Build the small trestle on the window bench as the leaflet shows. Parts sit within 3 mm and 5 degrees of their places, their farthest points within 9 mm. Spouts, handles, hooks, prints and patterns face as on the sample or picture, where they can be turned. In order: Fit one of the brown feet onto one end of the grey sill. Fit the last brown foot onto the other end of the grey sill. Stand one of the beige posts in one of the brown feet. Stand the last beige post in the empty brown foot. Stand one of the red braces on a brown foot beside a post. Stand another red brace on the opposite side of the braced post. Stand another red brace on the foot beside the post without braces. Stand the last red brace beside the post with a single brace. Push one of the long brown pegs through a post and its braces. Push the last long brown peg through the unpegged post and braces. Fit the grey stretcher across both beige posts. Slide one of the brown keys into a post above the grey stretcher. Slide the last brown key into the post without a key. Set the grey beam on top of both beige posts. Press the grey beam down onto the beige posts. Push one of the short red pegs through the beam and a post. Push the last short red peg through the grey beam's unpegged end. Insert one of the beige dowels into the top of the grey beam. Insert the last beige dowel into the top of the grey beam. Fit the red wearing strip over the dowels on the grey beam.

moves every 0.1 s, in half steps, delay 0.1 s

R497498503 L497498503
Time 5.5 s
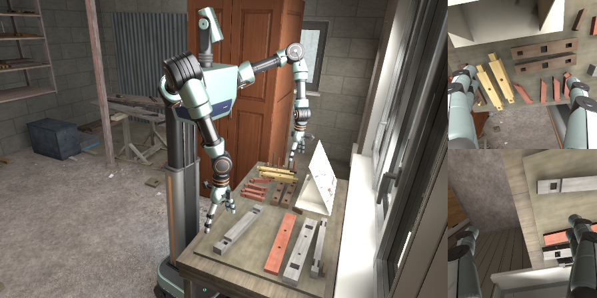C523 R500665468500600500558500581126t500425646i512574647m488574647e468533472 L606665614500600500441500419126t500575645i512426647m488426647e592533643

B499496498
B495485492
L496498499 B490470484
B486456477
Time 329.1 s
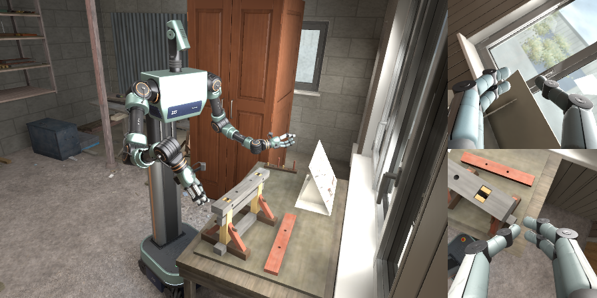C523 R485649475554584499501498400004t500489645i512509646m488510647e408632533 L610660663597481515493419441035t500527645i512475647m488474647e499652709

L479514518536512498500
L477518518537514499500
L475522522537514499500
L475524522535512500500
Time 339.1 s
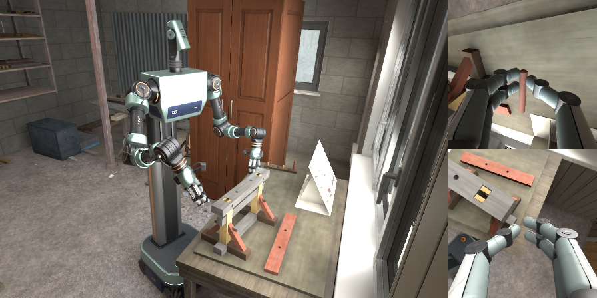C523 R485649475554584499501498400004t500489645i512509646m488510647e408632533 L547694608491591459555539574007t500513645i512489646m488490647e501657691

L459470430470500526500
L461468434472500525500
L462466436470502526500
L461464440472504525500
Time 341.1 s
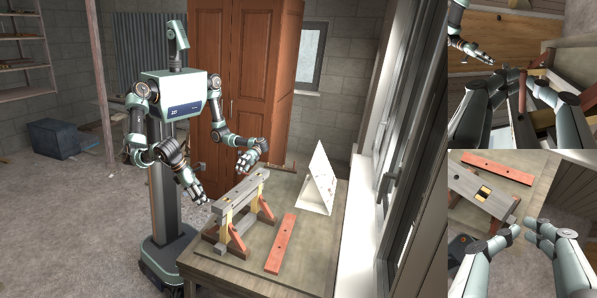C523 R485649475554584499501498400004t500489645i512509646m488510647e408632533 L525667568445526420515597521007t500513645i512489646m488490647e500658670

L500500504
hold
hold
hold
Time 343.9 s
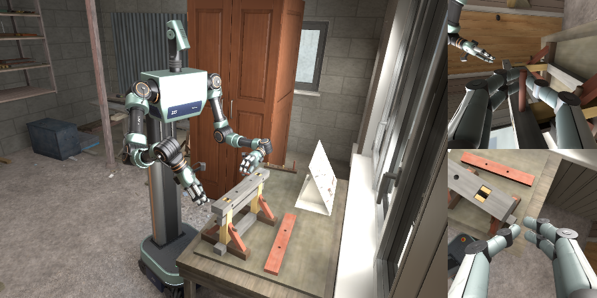C523 R485649475554584499501498400004t500489645i512509646m488510647e408632533 L530667565445526421518596519007t500513645i512489647m488490647e505656666

L514498492
L514498492
L514498492
L514498492
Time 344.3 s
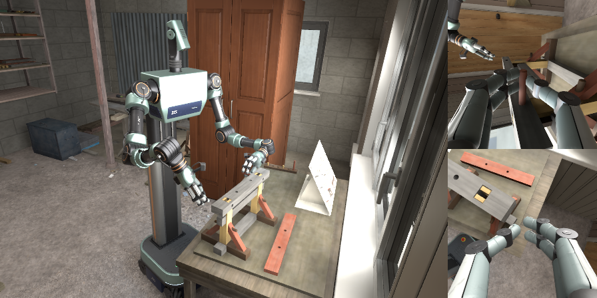C523 R485649475554584499501498400004t500489645i512509646m488510647e408632533 L533667562444526421518597519007t500513645i512489647m488490647e508655664

L514498492
L512498493t500489495i500508496
hold
L502498499
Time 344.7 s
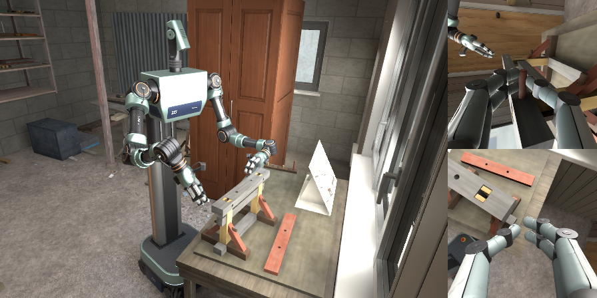C523 R485649475554584499501498400004t500489645i512509646m488510647e408632533 L536667561445526421518597519006t500513645i512489646m488490647e510654662

hold
hold
Lt500492497i500506498m500507498
Lt500497499i500502499m500502499
Lt500501500i500499500m500499500
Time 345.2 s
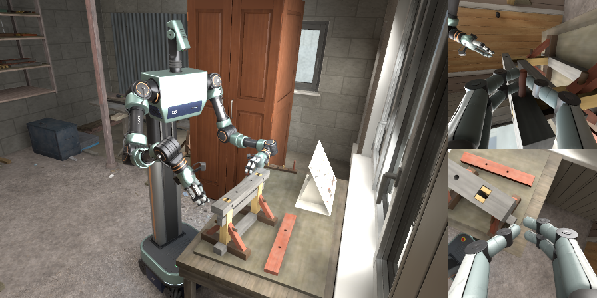C523 R485649475554584499501498400004t500489645i512509646m488510647e408632533 L536667561445526421518596519007t500513646i512488646m488489647e510654662

Lt500502500i500498500m500498500
Lt500503500i500497500m500497500
Lt500504500i500496500m500496500
Lt500505500i500495500m500493500
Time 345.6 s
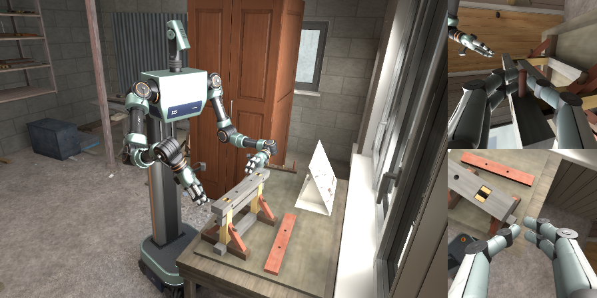C523 R485649475554584499501498400004t500489645i512509646m488510647e408632533 L536667561445526421518596519014t500516646i512485646m488486647e510654662

Lm500495499
hold
hold
Li500499500
L490502511
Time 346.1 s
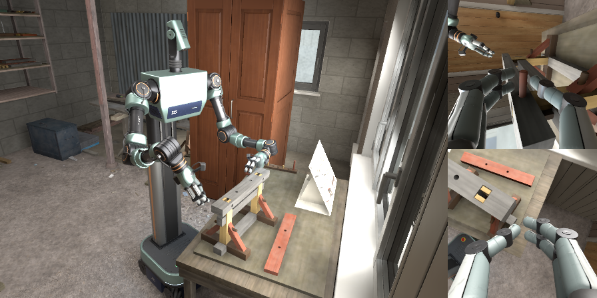C523 R485649475554584499501498400004t500489645i512509646m488510647e408632533 L536667561445526421518596519022t500520646i512482646m488481646e510654662

L478504520
L472506525
L474506524t500495500i500504500m500504500
L474506524i500505500
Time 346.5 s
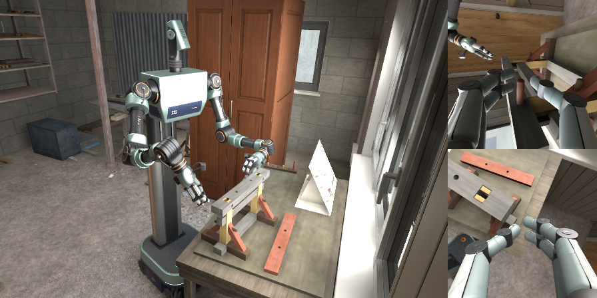C523 R485649475554584499501498400004t500489645i512509646m488510647e408632533 L531669564445526421518596519022t500520646i512481646m488481646e505656667

L478504520t500495500m500504500
L487502514t500495500i500505500m500505500
L496500506t500496500i500505500
L507498497t500497500m500504500
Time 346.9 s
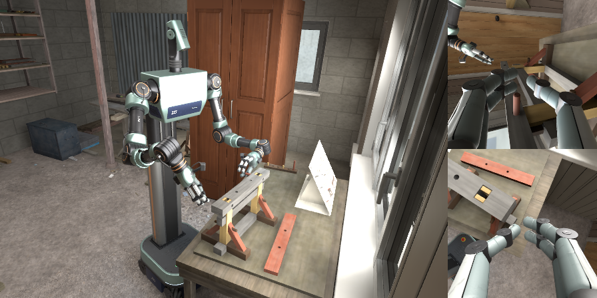C523 R485649475554584499501498400004t500489645i512509646m488510647e408632533 L528670568445526421518596519010t500513646i512487647m488487646e503657670

L515498489t500494498i500504499m500504499
L519498488t500499500i500501500m500502500
L519498489
L518498490
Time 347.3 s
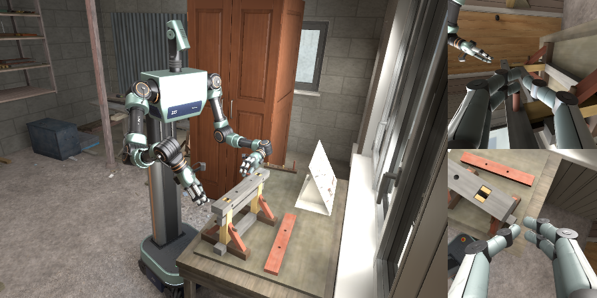C523 R485649475554584499501498400004t500489645i512509646m488510647e408632533 L531670565444526421518597519002t500509645i512490646m488490646e506656666

L516498491
L514498492
L512498493
hold
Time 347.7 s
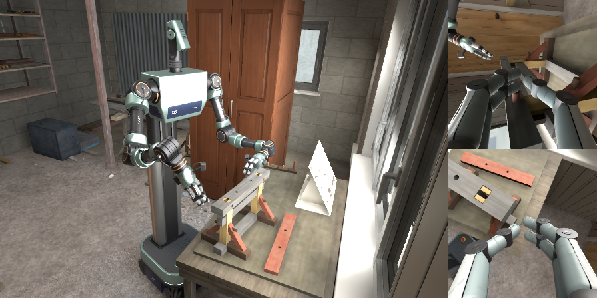C523 R485649475554584499501498400004t500489645i512509646m488510647e408632533 L534670563444526421518597519003t500510646i512490647m488490646e509655664

hold
hold
hold
L493496518
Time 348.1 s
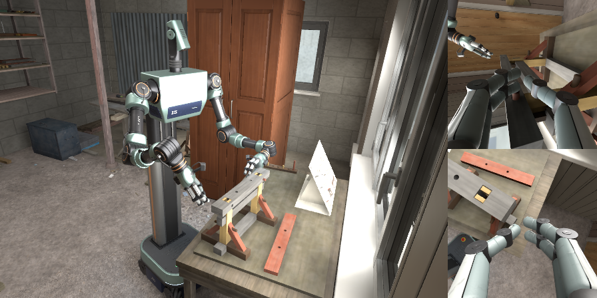C523 R485649475554584499501498400004t500489645i512509646m488510647e408632533 L535670562445526421518596519003t500510646i512490647m488490646e509655664

L486494534
L483492542
L485492537
L491496524
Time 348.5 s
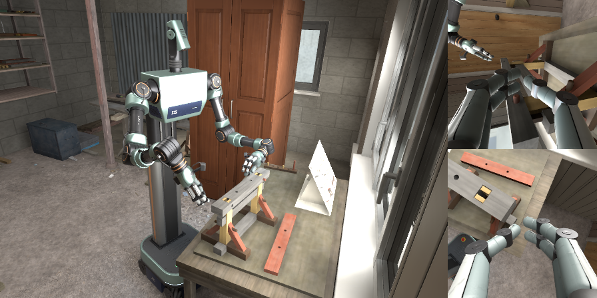C523 R485649475554584499501498400004t500489645i512509646m488510647e408632533 L532669570445526421518596519003t500510646i512490647m488490646e507657671

hold
hold
hold
hold
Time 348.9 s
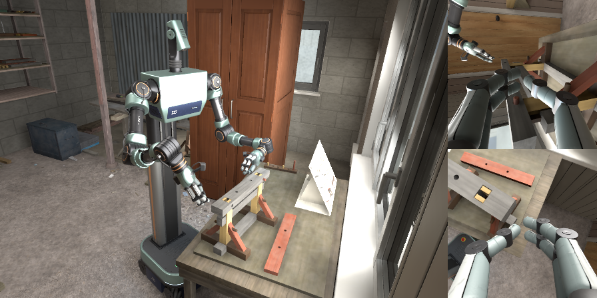C523 R485649475554584499501498400004t500489645i512509646m488510647e408632533 L532669570445526421518596519003t500510646i512490647m488490646e506657672

B501505506
B502515518
L502498506 B503526531
B504536542
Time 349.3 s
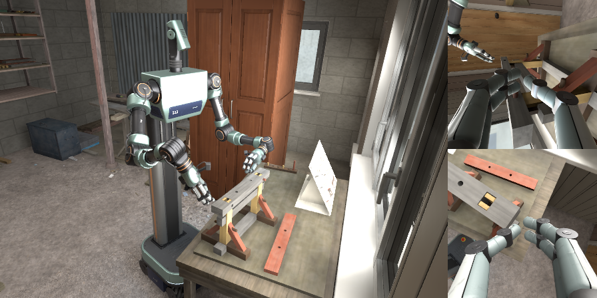C523 R497650481554584502506499400004t500489645i512509646m488510647e419632536 L539668578449527418518596520003t500510646i512490647m488490646e510657679

B504545552
B505554562
B505559568
B504562573
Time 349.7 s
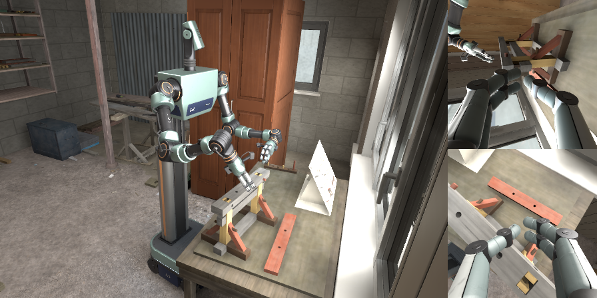C523 R543649511553584511523498403004t500489645i512509646m488510647e455633550 L567669614464526411513596523003t500510646i512490647m488490646e519657708

B504565577
B504565578
B504564576
B504561572
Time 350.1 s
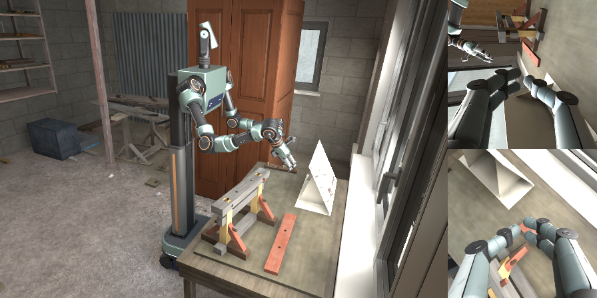C523 R591649560549584523545498411004t500489645i512509646m488510647e496632578 L591669666485526405508596525003t500510646i512490647m488490646e523657746

B504556566
B504550560
B504540548
B503531537
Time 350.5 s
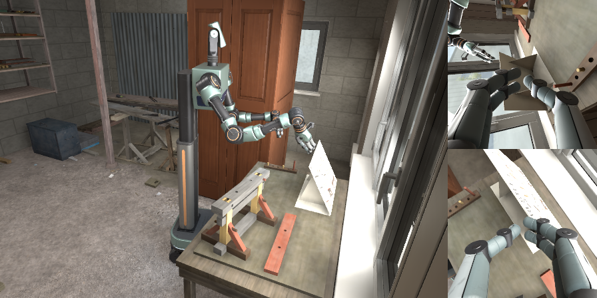C523 R620649606544585530560498420004t500489645i512509646m488510647e524633606 L601669710502525403503597526003t500510646i512490647m488490646e520657776

B502522526
B501510513
hold
hold
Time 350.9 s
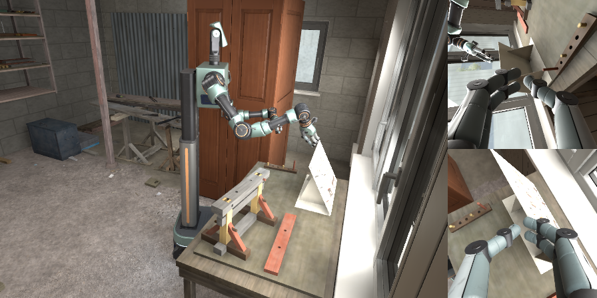C523 R627649619542585533564498423004t500489645i512509646m488510647e530632614 L602669722507526404502597526003t500510646i512490647m488490646e518657784

hold
hold
hold
hold
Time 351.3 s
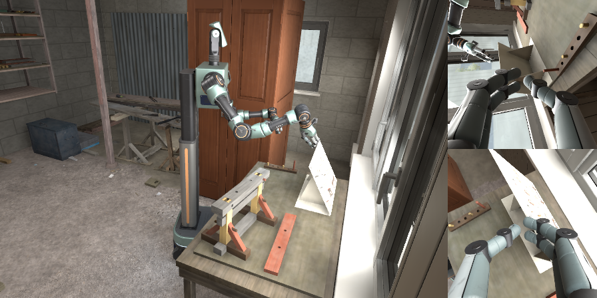C523 R626649618542584533564498423004t500489645i512509646m488510647e530632614 L602669721507526404502596526003t500510646i512490647m488490646e518657784

hold
hold
R496502501
R492514514504500495500
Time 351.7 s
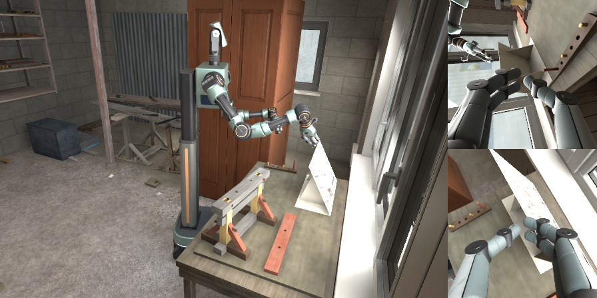C523 R626649618542584533564498423004t500489645i512509646m488510647e530632614 L602669721507526404502596526003t500510646i512490647m488490646e518657784

R487532530510500488500
R480552546516500482500
R475568557519500476500t500495501i500505501m500505500
R472576563522500475500t500487501i500514501m500513500
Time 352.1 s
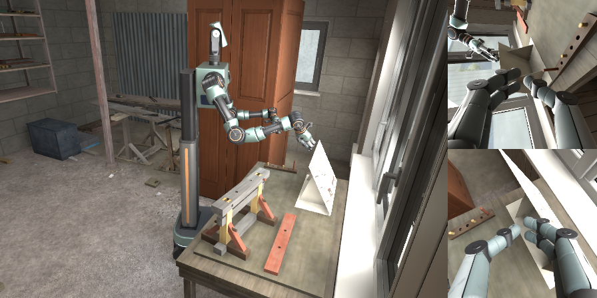C523 R623660627552575541564498423006t500488645i512510646m488511647e518641615 L602669721507526404502596526003t500510646i512490647m488490646e518657784

R473578565522500475500t500485500i500515500m500515500
R474580568522502475500
R474580568522502473500
R473578565522500473500i500503500
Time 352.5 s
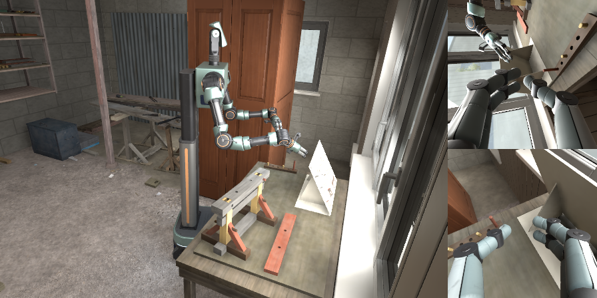C523 R618677642565556552563499422034t500473645i512524646m488525647e501651622 L602669721507526404502596526003t500510646i512490647m488490646e518657784

R473578565522500475500
R477570560519500476500
R479564552516500480500
R480560548516500482500
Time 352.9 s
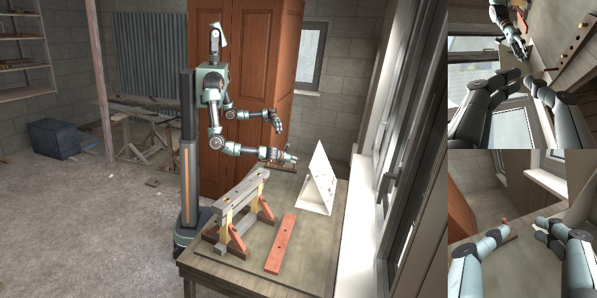C523 R614693655573536558563500422036t500473645i512526647m488526647e494657633 L602669721507526404502596526003t500510646i512490647m488490646e518657784

R483554545516500482500
R485544539513500485500
R489534532508500488500
R493518517504500493500
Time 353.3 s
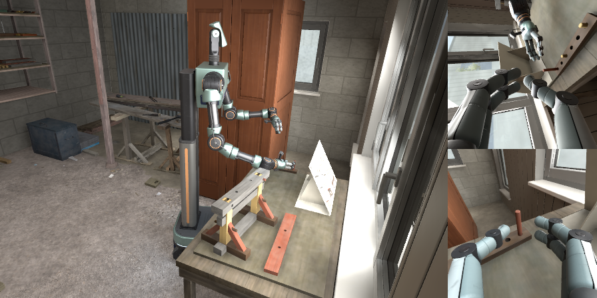C523 R611703663576522561562500422036t500473645i512526647m488526647e494658641 L602669721507526404502596526003t500510646i512490647m488490646e519657784

R496504505
hold
hold
hold
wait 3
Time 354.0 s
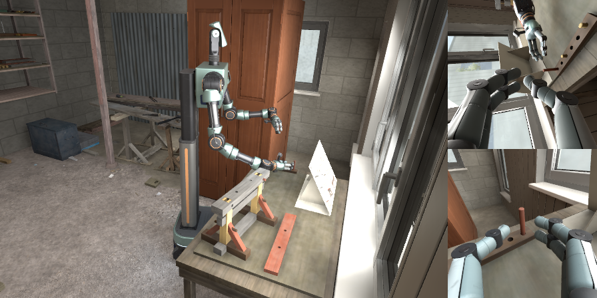C523 R610704664577520561562500422036t500473645i512526647m488526647e494658641 L602669721507526404502597526003t500510646i512490647m488490646e518657784

hold
R512502510
R525506522
R531508530
R531508530
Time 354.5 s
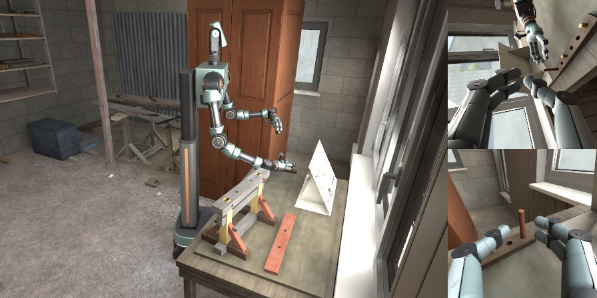C523 R615706668577520561562500422036t500473645i512526647m488526647e500658644 L602669721507526404502596526003t500510646i512490647m488490646e518657784

R528506525
R521504521t500504500i500496500m500496500
R520504518t500505500i500495500m500495500
R518502516i500495500m500495500
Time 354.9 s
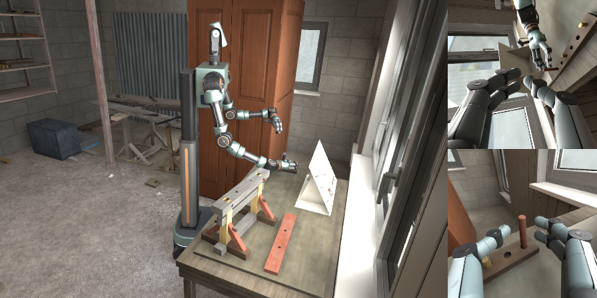C523 R621707673577520561562500422030t500476645i512523647m488523647e507657647 L602669721507526404502597526003t500510646i512490647m488490646e518657784

R510500509t500505500i500495500m500495500
Rt500504500i500495500m500495500
Rt500504500i500495500m500495500
Rt500504500i500495500m500495500
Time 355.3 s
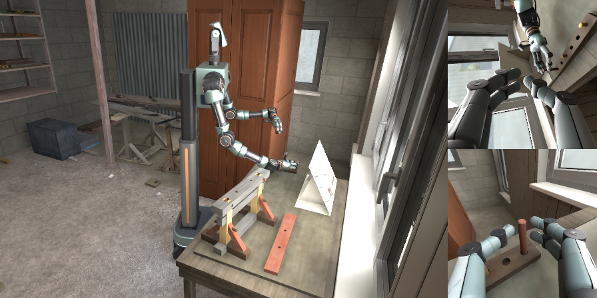C523 R622707674577520561562500422019t500481645i512517647m488517647e508657648 L602669721507526404502597526003t500510646i512490647m488490646e518657784

Rt500504500i500495500m500495500
Rt500504500i500495500m500495500
Rt500504500i500495500m500495500
Rt500504500i500495500m500494500
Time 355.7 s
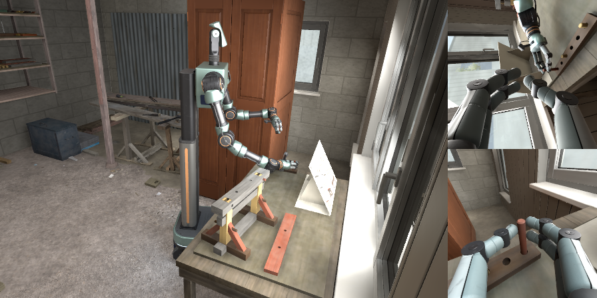C523 R622707674577520561562500422010t500485645i512512647m488512647e508657648 L602669721507526404502597526003t500510646i512490647m488490646e518657784

Rt500499500i500495500m500499500
Rt500503499i500498499m500497499
R498496499t500508497i500496498m500494497
R498478499t500513495i500494497m500492496
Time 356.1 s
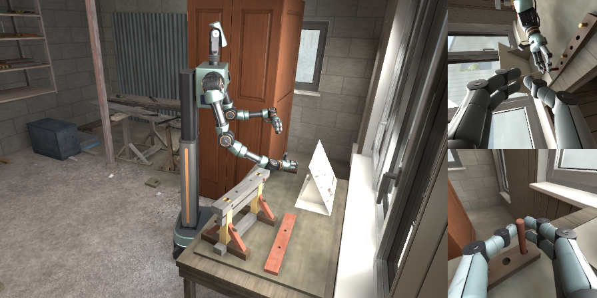C523 R622707674577520561562500422008t500485646i512510647m488511647e508657648 L602669721507526404502597526003t500510646i512490647m488490646e518657784

R498458499i500493497
R494448500499498498500i500492497m500491497
R485448500497496495500
R472460496491492489500
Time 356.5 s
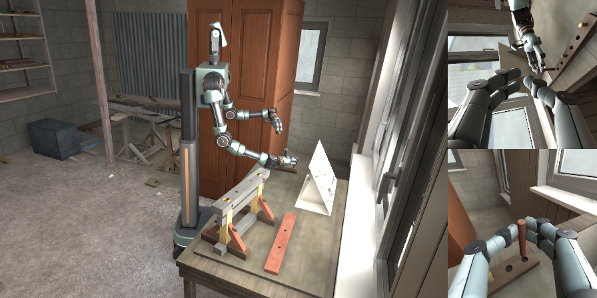C523 R621698674576520562563498423006t500487645i512510647m488510647e502658648 L602669721507526404502597526003t500510646i512490647m488490646e518657784

R459474492487486482500
R449478490484482477500
R443474488482482474500
R441474489481480474500
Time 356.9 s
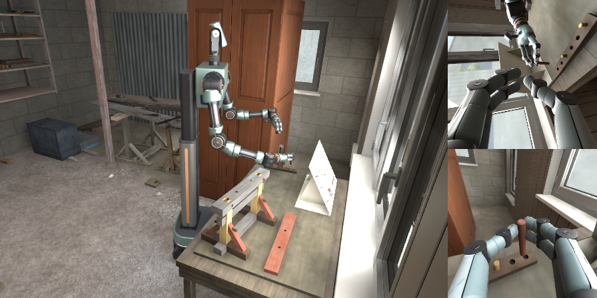C523 R611692672571517568570479432006t500487645i512510647m488510647e493659643 L602669721507526404502597526003t500510646i512490647m488490646e518657784

R440476491481480474500
R440474491481480474500
R441474489481480474500
R441476489481480474500
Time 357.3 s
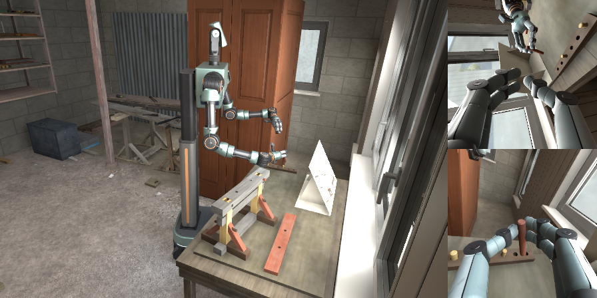C523 R598687670564514576573456447006t500487645i512510647m488510647e484658636 L602669721507526404502597526003t500510646i512490647m488490646e519657784

R441476489481480474500
R441474489481480474500
R441474489481480474500
R442474492482480474500
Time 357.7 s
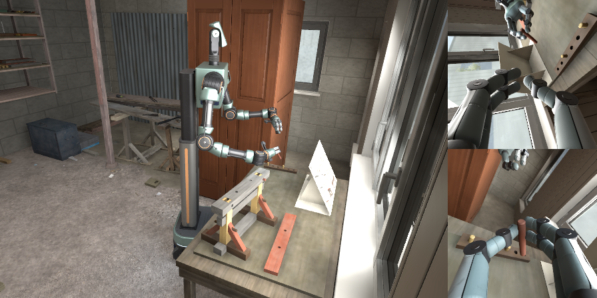C523 R585682668555515582568435466006t500487645i512510647m488510647e476655628 L602669721507526404502597526003t500510646i512490647m488490646e519657784

R446476491482482476500
R456480494485486481500
R468486495492490485500
R482492499496494493500
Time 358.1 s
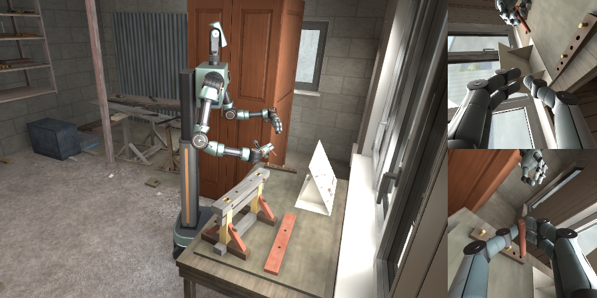C523 R576678666548516586561423480006t500487645i512510647m488510647e470651621 L602669721507526404502596526003t500510646i512490647m488490646e519657784

hold
hold
hold
B500497498
B499490491
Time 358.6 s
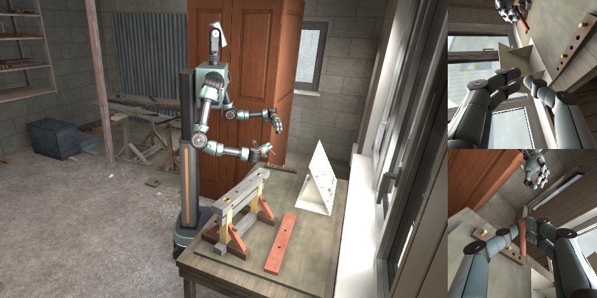C523 R575678666548517586561423482006t500487645i512510647m488510647e470650620 L602669721507526404502597526003t500510646i512490647m488490646e519657783

R499498498 B498479482
B497467472
B495457463
B494448455
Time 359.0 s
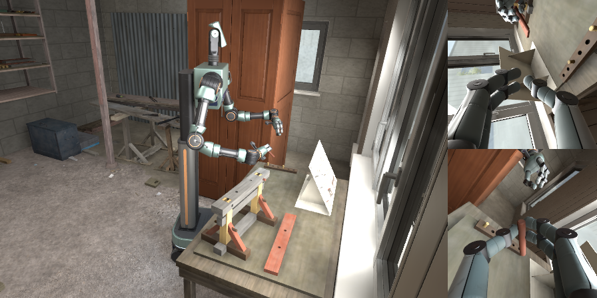C523 R570678650553517583559423478006t500487645i512510647m488510647e459650608 L600669704501525403503597525003t500510646i512490647m488490646e521657767

B493443450
B492438446
B491436443
B491434442
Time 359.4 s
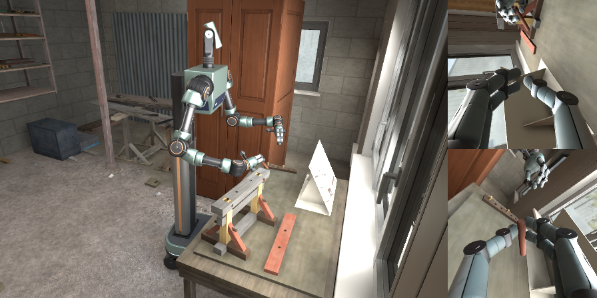C523 R555678615564517575556423470006t500487645i512510647m488510647e442650592 L592669664488526404507597525003t500510646i512490647m488490646e522657742

B491435442
B492438445
B493444450
B493449455
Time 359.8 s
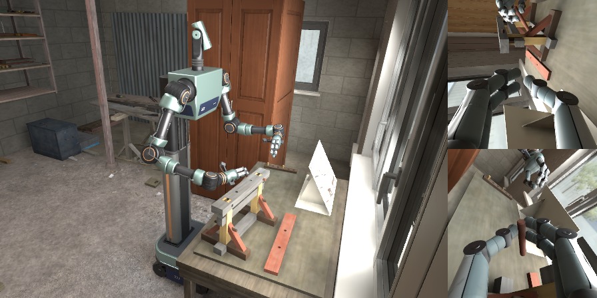C523 R529678575576516563550423461006t500487645i512510647m488510647e414650572 L574669617472526408511596524003t500510646i512490647m488490646e519657707

B495458463
B496468472
B498478480
B499489490
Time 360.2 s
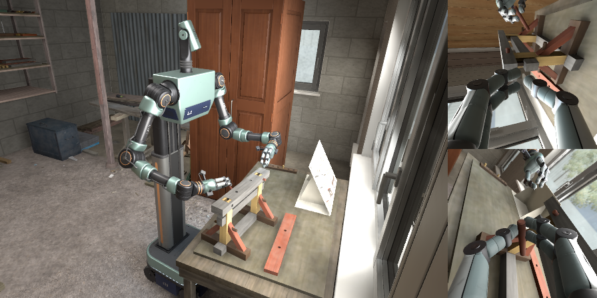C523 R506678550583516554545423455006t500487645i512510647m488510647e391650560 L556669586461526412514596522003t500510646i512490647m488490646e512657681

hold
hold
hold
hold
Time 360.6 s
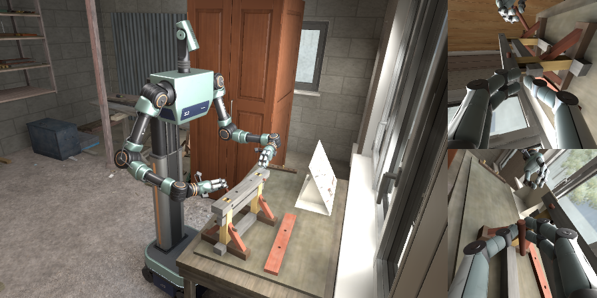C523 R505678549583517553544423455006t500487645i512510647m488510647e391650560 L555669585460526412514597522003t500510646i512490647m488490646e512657680

hold
hold
hold
hold
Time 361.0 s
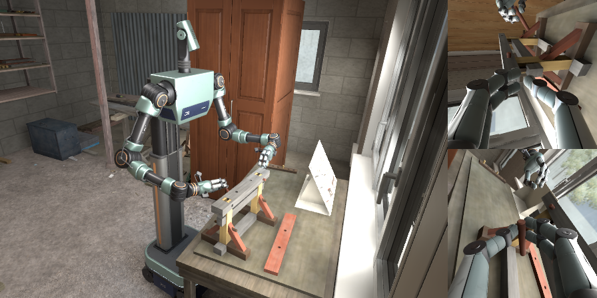C523 R505678549583517553544423455006t500487645i512510647m488510647e391650560 L555669584460526412514596522003t500510646i512490647m488490646e512657680

R492494494495498497500
R485490479488494492500
R475488463481492490500
R469484454477490487500
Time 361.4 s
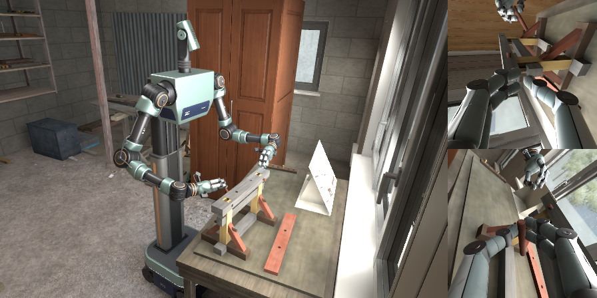C523 R503677546582517554543419461006t500487645i512510647m488510647e389648555 L555669585460526412514597522003t500510646i512490647m488490646e512657680

R464482451474488483500
R466480448472488484500
R465480446472488484500
R465480446471488482500
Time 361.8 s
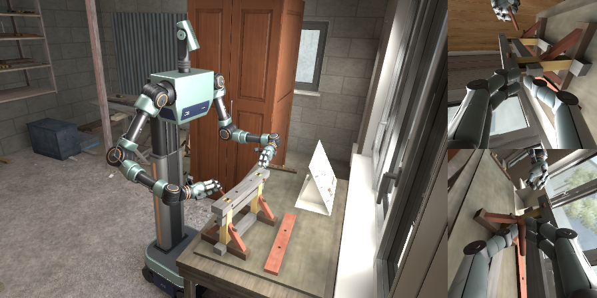C523 R495673534580519557536408481006t500487645i512510647m488510647e386640544 L555669584460526412514596522003t500510646i512490647m488490646e512657680

R463480447471488482500
R463480447472488484500
R464482449472488484500
R466482450474488483500
